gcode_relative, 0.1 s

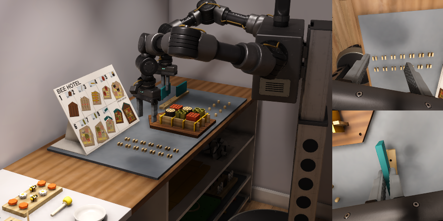R 601 -235 873, 0 0 -100, 99 -12 0, 9. L 509 361 959, 0 0 -100, 87 -50 0, 68. Base. Camera -35 2057 1681, 25 -90 -36, -96 -27 0

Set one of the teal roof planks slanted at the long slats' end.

T1 G91 G1 X0.9 Y22.3 Z-0.8 A-0.1 B0.0 C3.0 S0.3
